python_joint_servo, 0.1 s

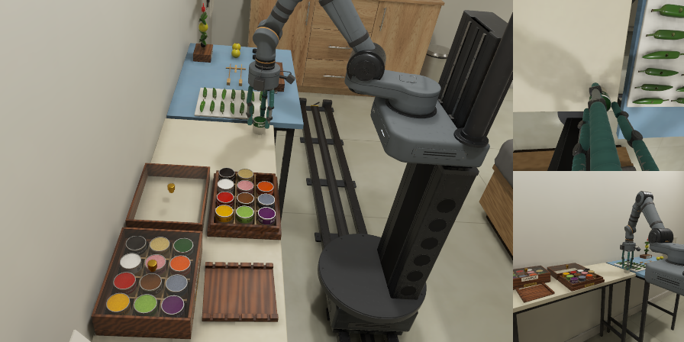R joints 14 1 31 124 -7 28 -69, 508 -122 47, 0 0 -100, 72 -69 0, 54. Torso joints 733. Base. Camera 560 1183 802, -4 -80 -60, -100 -1 7
arm.servo_j([0.250, 0.025, 0.537, 2.173, -0.126, 0.497, -1.205])
arm.gripper.move(0.054)
torso.move(0.733)
base.move(0.000, 0.000, 0.000)

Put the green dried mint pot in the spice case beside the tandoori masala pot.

arm.gripper.move(0.040)
